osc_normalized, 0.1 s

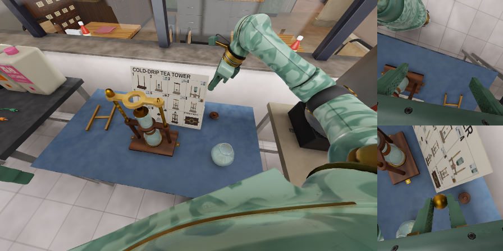R 512 -256 302, 25 29 -93, 78 -63 1, 25. L 318 323 373, 1 1 -100, 39 92 1, 110. Base. Camera 136 -23 636, 53 -18 -83, -33 -95 0

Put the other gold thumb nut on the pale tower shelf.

[-0.015, 0.111, 0.065, -0.002, 0.000, 0.108, 1.00, 0.000, 0.000, 0.000, 0.000, 0.000, 0.000, -1.00, 0.000, 0.000, 0.000]
